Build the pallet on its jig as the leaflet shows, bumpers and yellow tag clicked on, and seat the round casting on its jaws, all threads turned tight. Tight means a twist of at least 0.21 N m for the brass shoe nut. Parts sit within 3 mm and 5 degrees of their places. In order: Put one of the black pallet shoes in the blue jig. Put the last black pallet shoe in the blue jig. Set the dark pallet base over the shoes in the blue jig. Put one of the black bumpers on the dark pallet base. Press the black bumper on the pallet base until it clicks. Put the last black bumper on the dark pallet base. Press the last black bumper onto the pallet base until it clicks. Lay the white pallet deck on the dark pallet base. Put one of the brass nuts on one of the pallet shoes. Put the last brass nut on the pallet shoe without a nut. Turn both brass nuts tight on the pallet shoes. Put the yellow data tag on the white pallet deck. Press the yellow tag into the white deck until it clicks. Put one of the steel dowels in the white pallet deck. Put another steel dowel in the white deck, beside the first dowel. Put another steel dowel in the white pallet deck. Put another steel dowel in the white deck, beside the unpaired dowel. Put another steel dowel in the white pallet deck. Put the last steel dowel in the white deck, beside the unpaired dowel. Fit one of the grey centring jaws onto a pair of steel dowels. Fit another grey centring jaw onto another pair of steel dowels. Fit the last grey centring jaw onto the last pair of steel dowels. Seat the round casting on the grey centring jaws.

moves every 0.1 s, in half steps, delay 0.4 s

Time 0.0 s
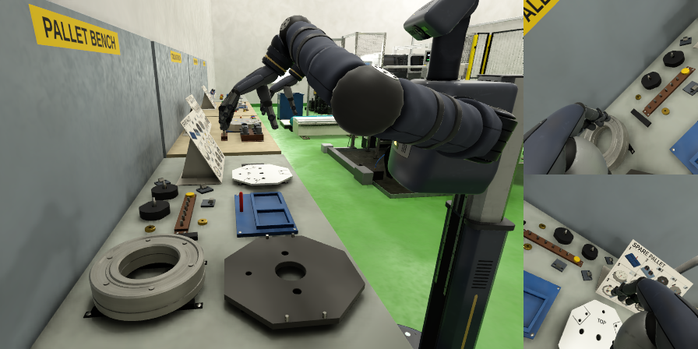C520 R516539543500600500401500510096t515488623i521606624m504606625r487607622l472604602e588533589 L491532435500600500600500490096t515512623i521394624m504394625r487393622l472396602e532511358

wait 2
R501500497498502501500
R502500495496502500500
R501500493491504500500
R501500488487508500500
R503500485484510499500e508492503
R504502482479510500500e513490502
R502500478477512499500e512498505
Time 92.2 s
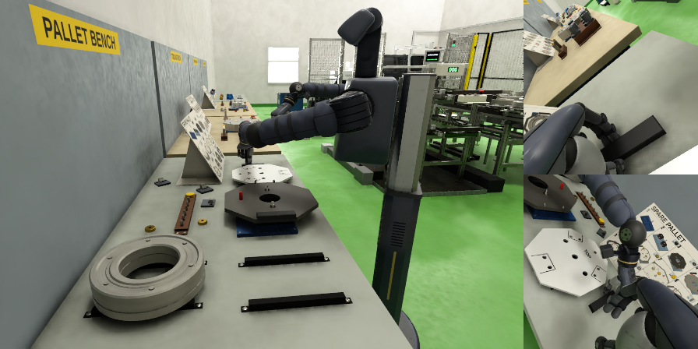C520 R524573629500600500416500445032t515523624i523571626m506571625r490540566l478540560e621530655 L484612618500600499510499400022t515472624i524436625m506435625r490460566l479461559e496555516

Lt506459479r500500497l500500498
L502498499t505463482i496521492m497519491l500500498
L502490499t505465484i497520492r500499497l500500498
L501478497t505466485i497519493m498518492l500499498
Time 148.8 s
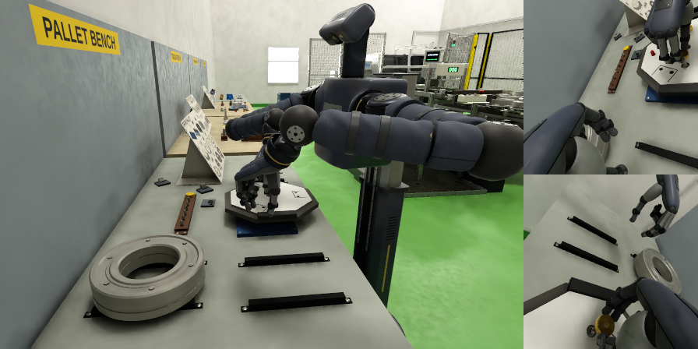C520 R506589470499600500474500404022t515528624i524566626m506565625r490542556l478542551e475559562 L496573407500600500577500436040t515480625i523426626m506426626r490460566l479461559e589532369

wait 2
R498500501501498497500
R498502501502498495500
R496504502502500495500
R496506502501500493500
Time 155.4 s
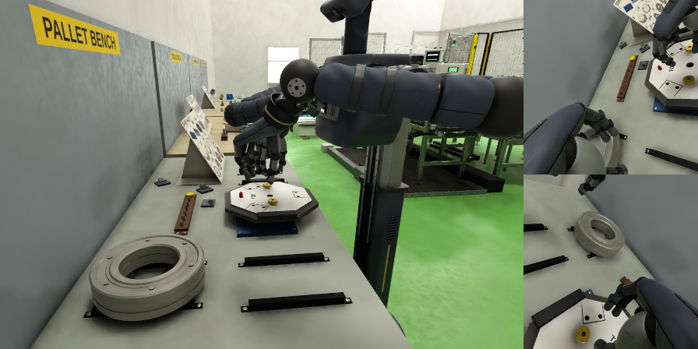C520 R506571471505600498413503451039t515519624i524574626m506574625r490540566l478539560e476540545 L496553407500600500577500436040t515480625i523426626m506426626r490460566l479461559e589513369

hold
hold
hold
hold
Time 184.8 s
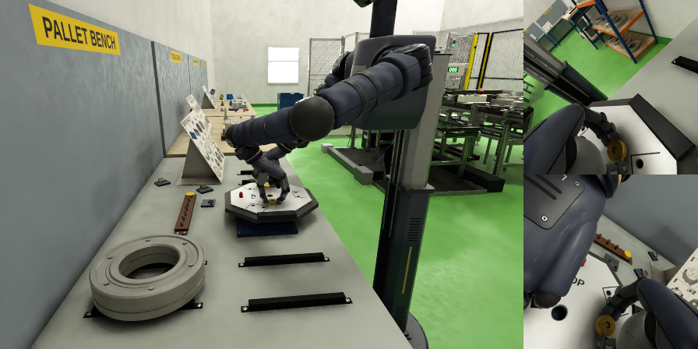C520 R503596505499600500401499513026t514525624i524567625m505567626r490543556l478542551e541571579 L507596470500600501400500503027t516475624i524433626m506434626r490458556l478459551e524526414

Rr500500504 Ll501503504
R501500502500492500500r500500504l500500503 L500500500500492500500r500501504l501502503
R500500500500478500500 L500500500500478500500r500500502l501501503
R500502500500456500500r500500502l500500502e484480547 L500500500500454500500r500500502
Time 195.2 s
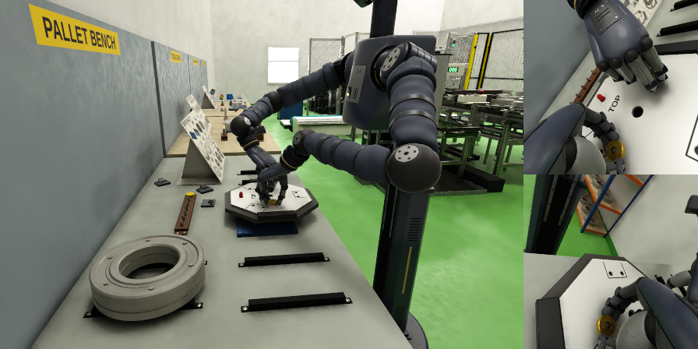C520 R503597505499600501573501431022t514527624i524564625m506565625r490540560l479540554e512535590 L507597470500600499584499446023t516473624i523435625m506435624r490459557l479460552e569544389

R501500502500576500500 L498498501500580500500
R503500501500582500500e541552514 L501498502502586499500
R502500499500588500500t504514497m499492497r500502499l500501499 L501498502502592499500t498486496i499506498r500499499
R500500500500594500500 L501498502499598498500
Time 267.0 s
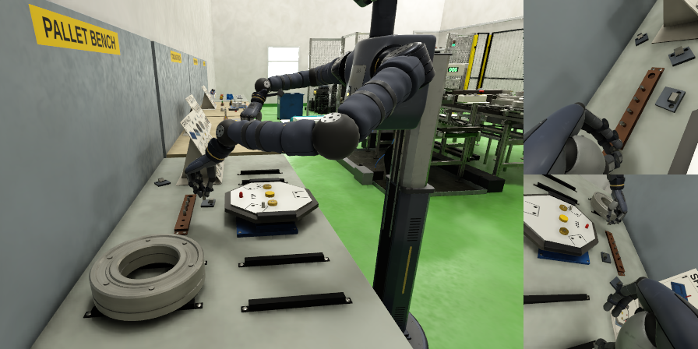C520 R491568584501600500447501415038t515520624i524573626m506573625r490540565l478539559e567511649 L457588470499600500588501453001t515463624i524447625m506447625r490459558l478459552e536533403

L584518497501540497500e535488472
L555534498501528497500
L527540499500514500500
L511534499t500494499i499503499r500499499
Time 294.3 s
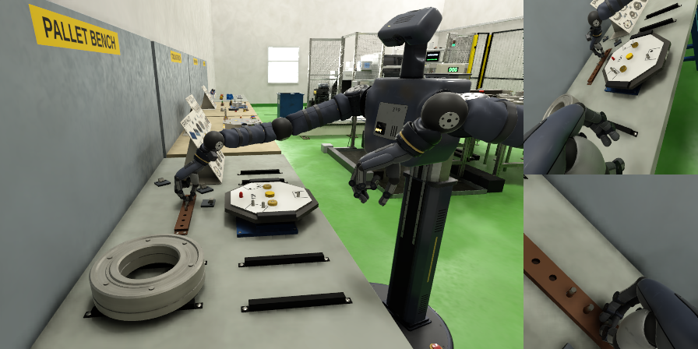C520 R433609506500600501403500474001t515539624i524555625m506554625r490540564l479539558e519559563 L559568407500600500583500445023t515472624i524434625m507434625r490460566l479461560e655533380

R500498500r500500497l500500498
R500490500
R503480501m499495498r499501497l500500498
R515462499
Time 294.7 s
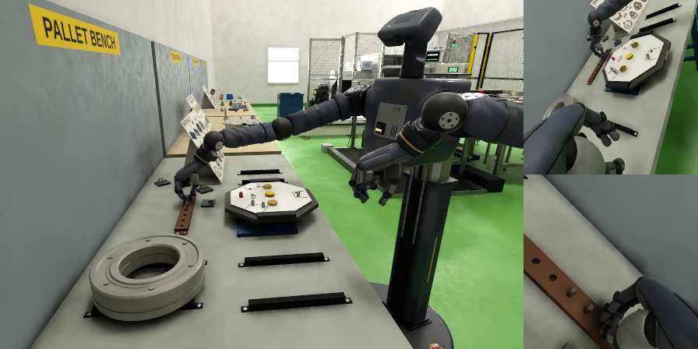C520 R433609506500600501403500474001t515539624i524555625m506554625r491540561l479540555e519559563 L559568407500600500583500445023t515472624i524434625m507434625r490460566l479461560e655533380

R531446495500498500500e494486537
R555442494500496500500m500497498r500501499l500501499
R580448489498494501500
R595458488498494501500
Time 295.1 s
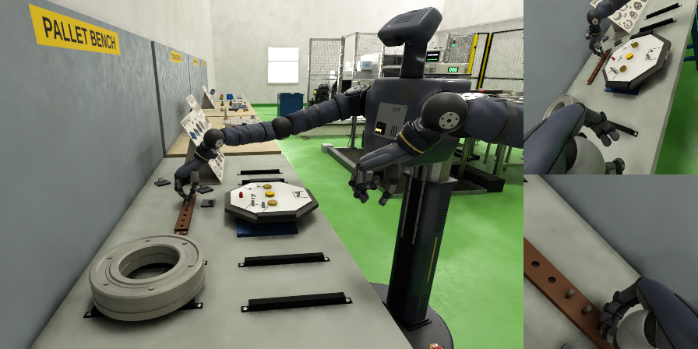C520 R433606506500600501403500474000t515539624i524555625m506554625r490540558l479540553e519558564 L559568407500600500583500445023t515472624i524434625m507434625r490460566l479461560e655533380

R602466487500492500500i499494498m500497499r500502499l500501499
R605472485499490498500
R605476485497490499500
R606478487498490501500e510504531
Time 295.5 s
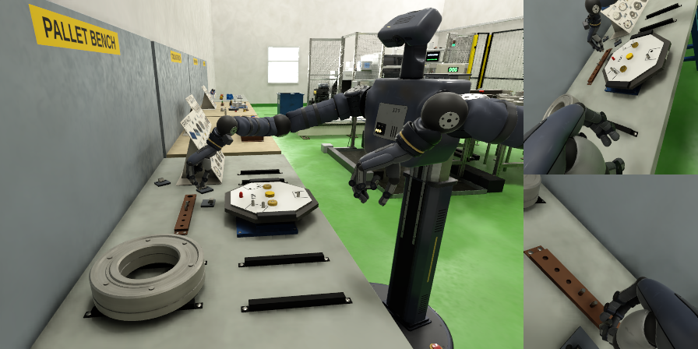C520 R447594504498600499404498471000t515539624i524555625m506554624r490541557l479541552e519557574 L559568407500600500583500445023t515472624i524434625m507434625r490460566l479461560e655533380

R608480486500490500500e508500523
R608482486500490500500
R607484484498490501500
R607486484498490501500
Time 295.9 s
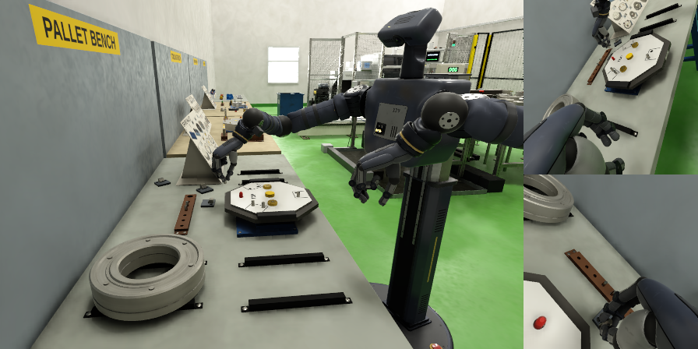C520 R470588501497600498407496464000t515539624i524555625m506554625r490543556l478542551e522560584 L559568407500600500583500445023t515472624i524434625m507434625r490460566l479461560e655533380

R608488486500492500500
R610492485500492500500
R609498484500492500500e495510473
R599510486500492500500
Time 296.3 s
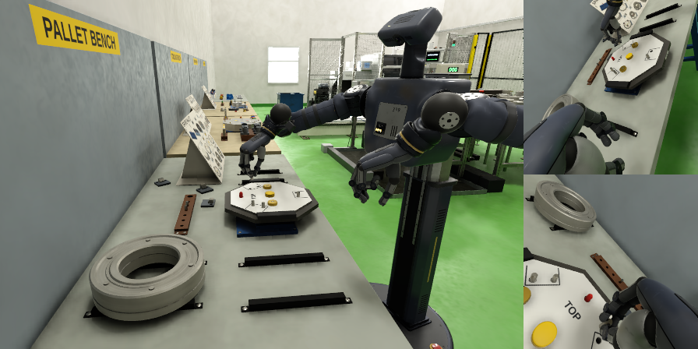C520 R493584498495600497410494458000t515539624i524555625m506554625r490543556l478542551e523561588 L559568407500600500583500445023t515472624i524434625m507434625r490460566l479461560e655533380

R586524487
R559536492502496499500
R531540495
R512528498499498498500
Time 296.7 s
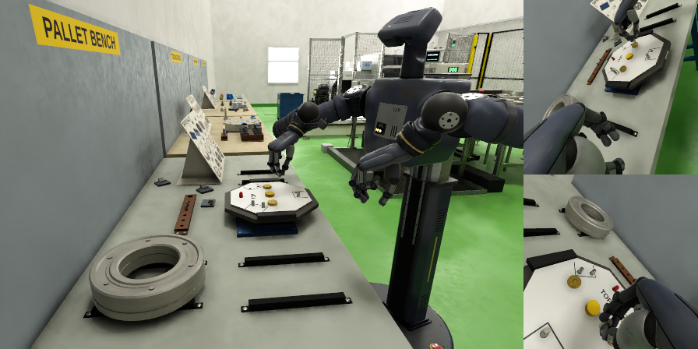C520 R517582496494600496412492453000t515539624i524555625m506554625r490543556l478542551e523563584 L559568407500600500583500445023t515472624i524434625m507434625r490460566l479461560e655533380

R504516500
hold
hold
hold
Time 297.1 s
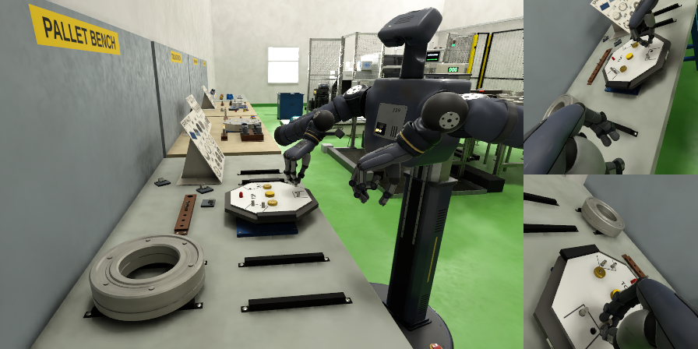C520 R528590494494600496414493450000t515539624i524555625m506554625r490543556l478542551e525569580 L559568407500600500583500445023t515472624i524434625m507434625r490460566l479461560e655533380

R500500500501500502500
R501502502500500504500
R501504502499500507500
R501506502500500509500
R503510501
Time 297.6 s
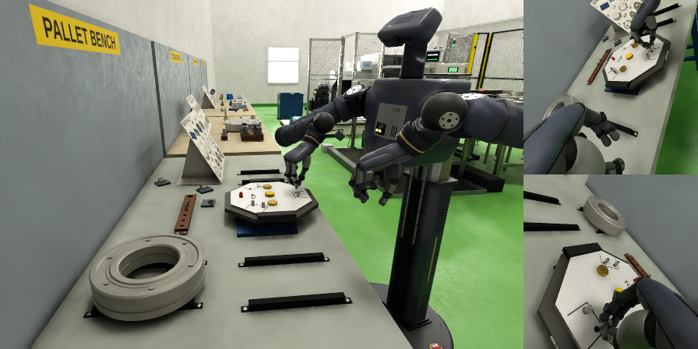C520 R528591494495600495414493450000t515539624i524555625m506554625r490543556l478542551e526570581 L559568407500600500583500445023t515472624i524434625m507434625r490460566l479461560e655533380

R502516499499500503500
R500518500
R498514501
R498510501
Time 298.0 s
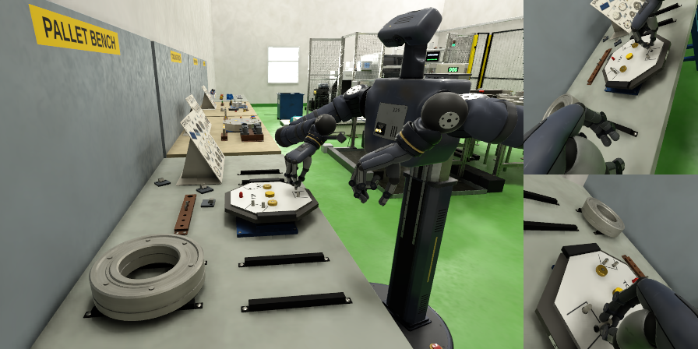C520 R528592494490599496414489450000t515539624i524555625m506554625r490543556l478542551e526570581 L559568407500600500583500445023t515472624i524434625m507434625r490460566l479461560e655533380

R501506502
hold
hold
R500500500
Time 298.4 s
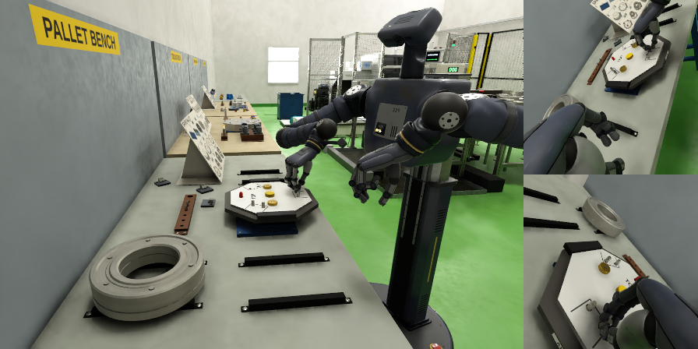C520 R528595494488599495414488450000t515539624i524555625m506554625r490543556l478542551e527572582 L559568407500600500583500445023t515472624i524434625m507434625r490460566l479461560e655533380

hold
Ri499495498
Rt500504498i499499499m500500499r500499502l500499501
Rt500496500i500506500m500507500r500499503l501498505
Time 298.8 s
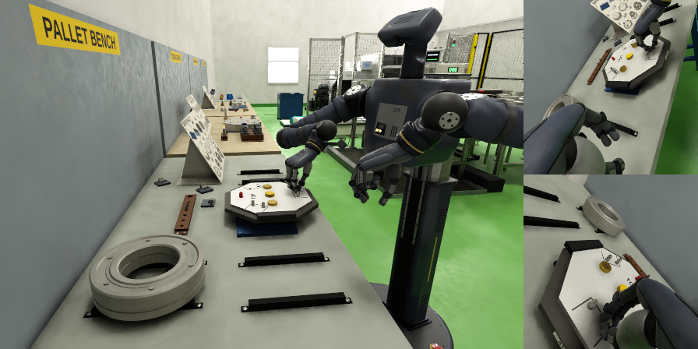C520 R528596494488599495414488450000t515539624i524555625m506554625r490543556l478542551e527572582 L559568407500600500583500445023t515472624i524434625m507434625r490460566l479461560e655533380

Rt500490501i501510501m500511501r500498508l501497506
Rt500488501i500509501m501511501r500499505l501498507
Ri499506500
Rm500502500r500500502
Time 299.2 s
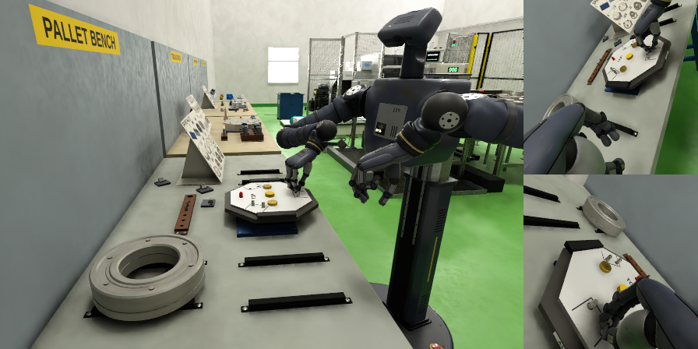C520 R528596494488599495414488450000t515539624i524555625m506554625r490543556l478542551e527572582 L559568407500600500583500445023t515472624i524434625m507434625r490460566l479461560e655533380

hold
Rr500500502
Rr500500502
hold
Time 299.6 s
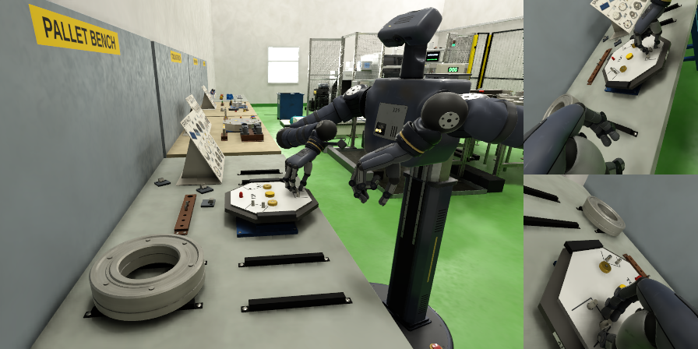C520 R528596494488599495414488450020t515530624i524565626m507566625r490541563l479539558e527572582 L559568407500600500583500445023t515472624i524434625m507434625r490460566l479461560e655533380

hold
R500492500t499498501
R498480501t499496501i500501501m500501500
R485462501500502500500t500498500i500501500e486476494
R467452502502504499500t500500499e481466494
R437458501501504497500e485466510
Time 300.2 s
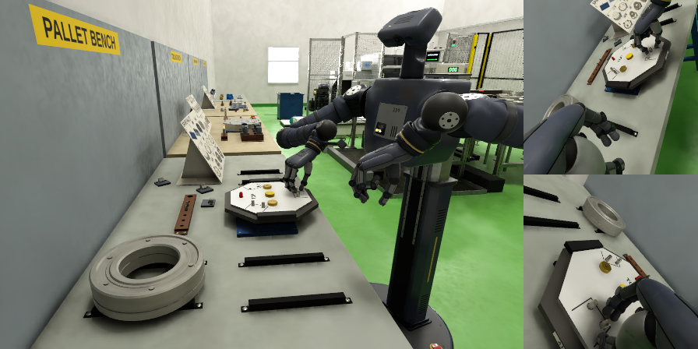C520 R528596494489599495414488450022t515528624i523566625m506566625r490541566l479539559e527572582 L559568407500600500583500445023t515472624i524434625m507434625r490460566l479461560e655533380

R412470504501506497500t500501500e491470521
R397482506501508497500e493474522
R393494507501508497500
R392502505498508496500
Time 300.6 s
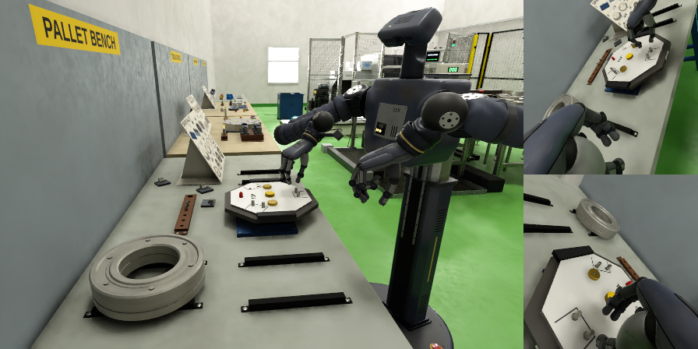C520 R523587494489599496413488452025t515526624i523566625m506567625r490541566l479539559e525568581 L559568407500600500583500445023t515472624i524434625m507434625r490460566l479461560e655533380

R391506503498510496500
R390508506501510497500
R392510505501510497500
R392510505501510497500e488484477
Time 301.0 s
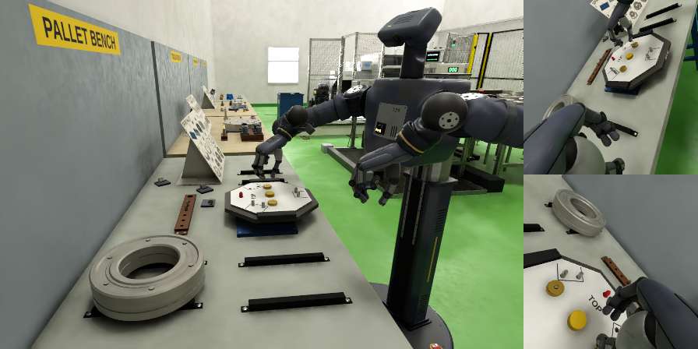C520 R500585495492600497410491456025t515527624i523567625m506567625r490541566l479539559e523562585 L559568407500600500583500445023t515472624i524434625m507434625r490460566l479461560e655533380

R394512504501510497500e487482471
R393514502501510497500
R393518502501510497500
R395522503501508497500
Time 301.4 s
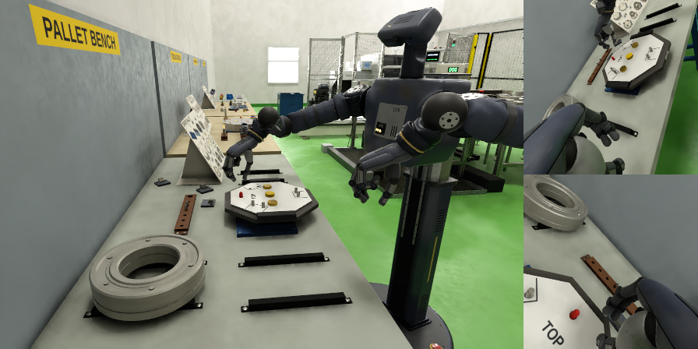C520 R476586496495600498407495463025t515527624i523567625m506567625r490541566l479539559e522560583 L559568407500600500583500445023t515472624i524434625m507434625r490460566l479461560e655533380

R400522503500506500500
R414526504501506502500
R431530502501506502500
R457526500
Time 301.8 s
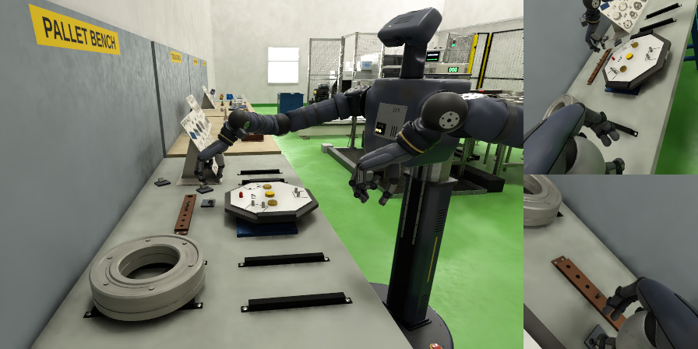C520 R453590497499600499405499470025t515527624i523567625m506567625r490541566l479539559e519557574 L559568407500600500583500445023t515472624i524434625m507434625r490460566l479461560e655533380

R478518500
R491510500501500502500
hold
hold
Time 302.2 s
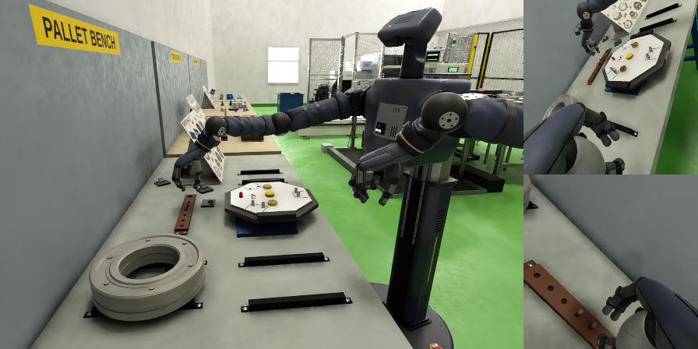C520 R435595498500600500403500474025t515527624i523567625m506567625r490541566l479539559e517553561 L559568407500600500583500445023t515472624i524434625m507434625r490460566l479461560e655533380

hold
R502510499
R502518499
R502530499
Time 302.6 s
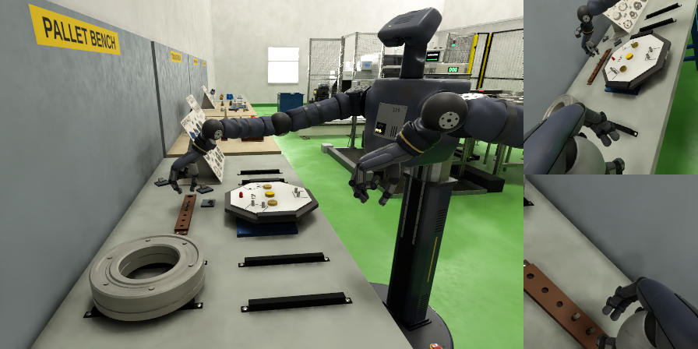C520 R433597498500600500403500474025t515527624i523567625m506567625r490541566l479539559e518553557 L559568407500600500583500445023t515472624i524434625m507434625r490460566l479461560e655533380

R501538497
R500540500
R500534500
R501524502
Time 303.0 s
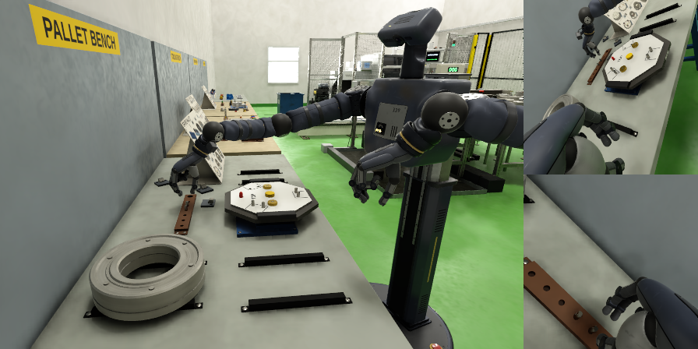C520 R434600497499600500403499474025t515527624i523567625m506567625r490541566l479539559e518554557 L559568407500600500583500445023t515472624i524434625m507434625r490460566l479461560e655533380

R500512500500500500500
R500506500
hold
hold
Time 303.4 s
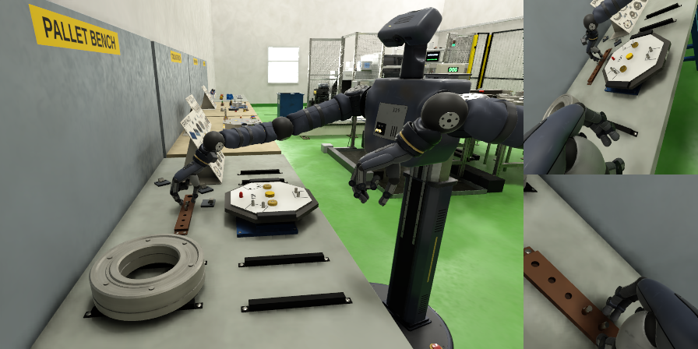C520 R434608497500600500403500474025t515527624i523567625m506567625r490541566l479539559e519557556 L559568407500600500583500445023t515472624i524434625m507434625r490460566l479461560e655533380

Rt500505500i500497500m500495500
Ri500496500
Rt500505500i500496500m500495500
Rt500505500i500496500m500494500
Rt500505500i500496500m500495500
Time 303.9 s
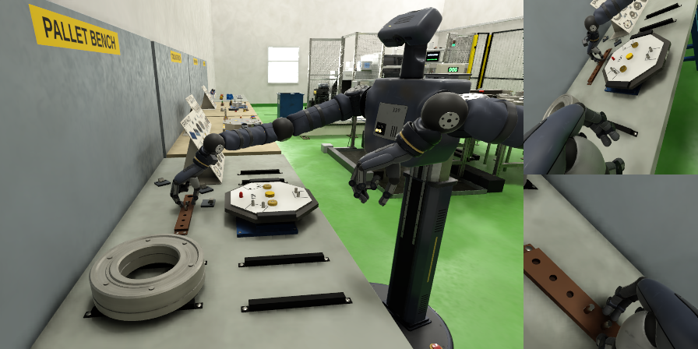C520 R434609497500600500403500474025t515527624i523567625m506567625r490541566l479539559e519558555 L559568407500600500583500445023t515472624i524434625m507434625r490460566l479461560e655533380

Rt500505500i500496500m500494500
Rt500505500i500495500m500494500
Rt500505500i500495500m500494500
Rt500501500i500495500m500497500
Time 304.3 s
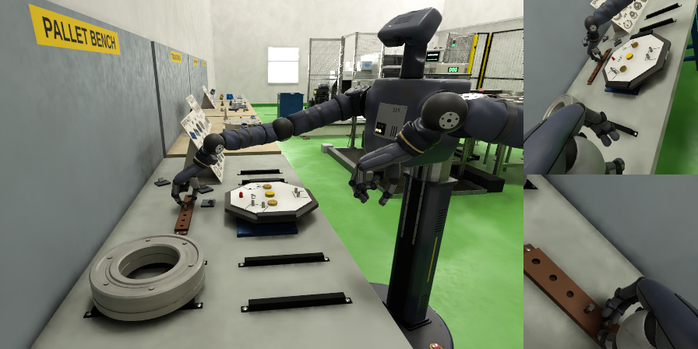C520 R434609497500600500403500474014t515532625i523562625m506561626r490541566l479539559e519558555 L559568407500600500583500445023t515472624i524434625m507434625r490460566l479461560e655533380

Rt500500499i500495500m500500499
Rt500506498i500499499m500497498
Rt501512496i499498498m500495497r500500498l500501498
Rt501511497m500496498r500500497l500500497
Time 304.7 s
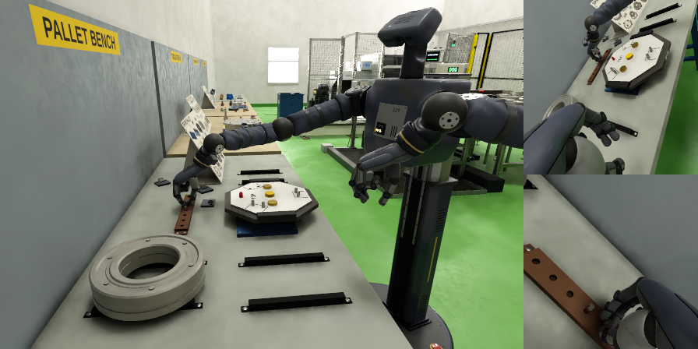C520 R434609497500600500403500474003t515537625i524557625m506554626r490541566l479539559e519558555 L559568407500600500583500445023t515472624i524434625m507434625r490460566l479461560e655533380

Rt501508498
Ri499496499r499500497l501500498
Rr499500497l501501498
Rl501501498
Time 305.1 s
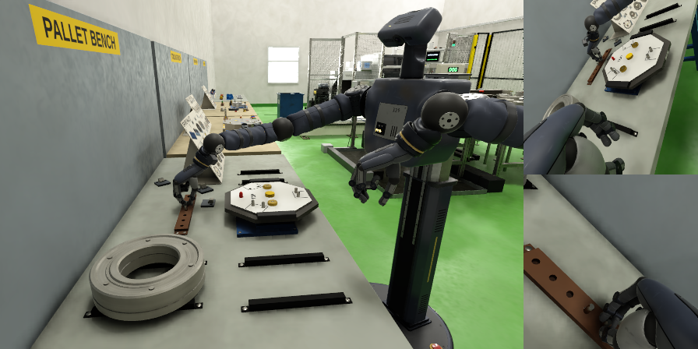C520 R434609497500600500403500474001t515538624i524556625m506553625r490541565l479539559e519558555 L559568407500600500583500445023t515472624i524434625m507434625r490460566l479461560e655533380

R500498500r500500497l500500498
R500490500
R501478502m500497499r500501498l500501498
R510458502500496500500e492484524
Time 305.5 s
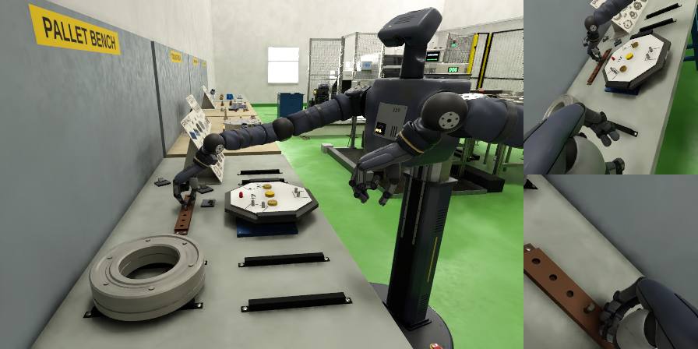C520 R434609497500600500403500474001t515539625i524556625m506553625r490541561l479539556e519558555 L559568407500600500583500445023t515472624i524434625m507434625r490460566l479461560e655533380

R525442505499492498500
R549436511497486499500
R574442516497478499500t500509497i499495498m499496498r500501499l500501499
R589450519497474499500t500510497m499495498r500501498
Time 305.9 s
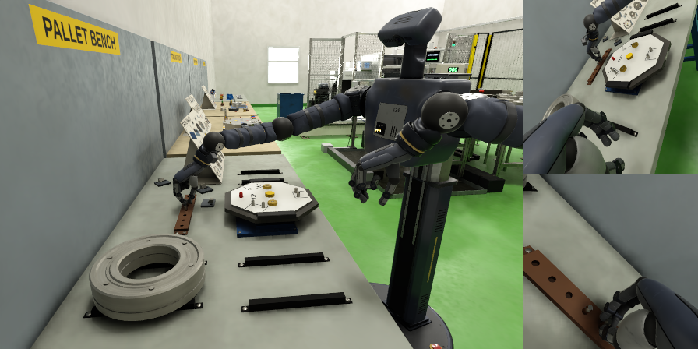C520 R434607497500600500403500474001t516539625i524556625m506553625r490541559l479540553e519557556 L559568407500600500583500445023t515472624i524434625m507434625r490460566l479461560e655533380

R599458520497472499500
R603466520497468499500l500500499e518502586
R603470520497466499500t501509497i499493498m500498499r500501499e519496580
R603474520497468499500
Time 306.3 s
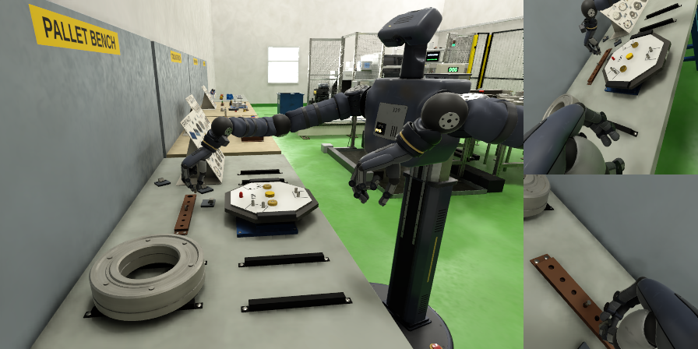C520 R444594499499600499407499464001t516539625i524556625m506553625r490542558l479541552e518556570 L559568407500600500583500445023t515472624i524434625m507434625r490460566l479461560e655533380

R605480519497470499500
R605490519497470499500
R598502519497474499500t501509497i498492497
R577522514497482499500
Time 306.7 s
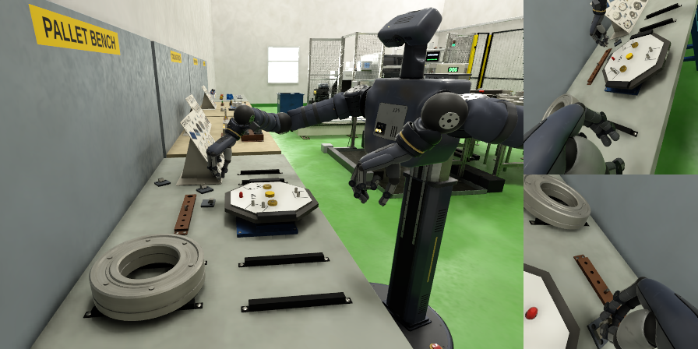C520 R466586504498600497417497444000t515540624i524557625m506550625r490542556l478542551e522557589 L559568407500600500583500445023t515472624i524434625m507434625r490460566l479461560e655533380

R552538509499486498500
R527540504t502507497i498493497m500499500
R508528503t502506499i498494498m501500501
R500516500r500500501l501500501
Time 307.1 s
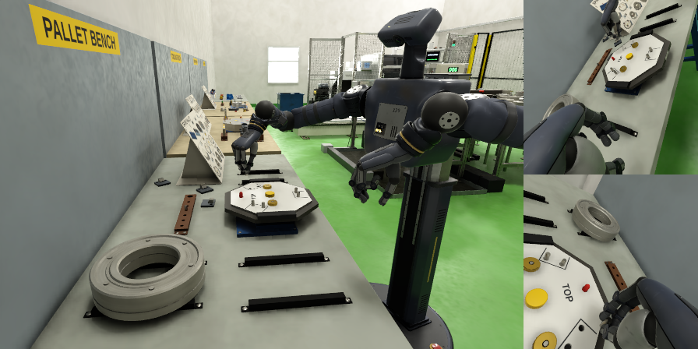C520 R488583508498600495431495428000t515541624i525556626m506550625r490543556l478542551e528557603 L559568407500600500583500445023t515472624i524434625m507434625r490460566l479461560e655533380

Rt502506498
hold
hold
R501500502498500501500
